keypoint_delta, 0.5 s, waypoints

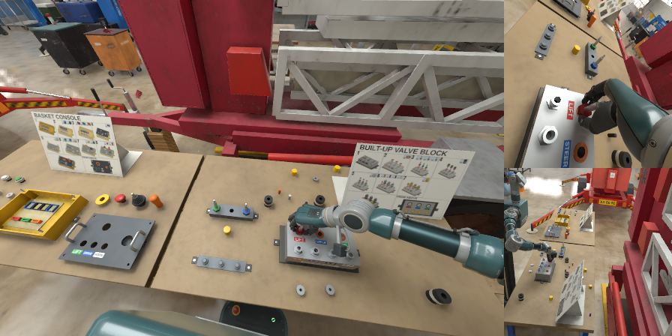R 175 609 232, -1 100 0, -89 -1 46, 23, tips 17 28 124, 24 66 126, 6 65 125, -10 43 56, -22 41 51. Base. Camera 699, 0 75 66, 100 0 0

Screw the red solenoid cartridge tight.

R498500501518500537489501461t499493500i499508500m500507500r500499502l500499501 B500500500
